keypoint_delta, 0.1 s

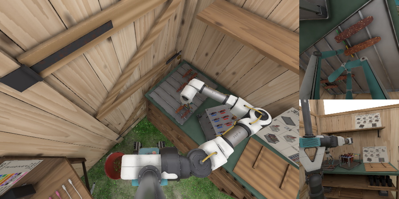R 288 988 414, 18 97 18, -95 12 29, 52, tips 0 -27 199, -38 -22 122, -23 13 199. Base. Camera 1033, 0 91 41, 100 1 0

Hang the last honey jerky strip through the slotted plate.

R501507500504500499496501501t500500500i500500500m500500500 B500500500
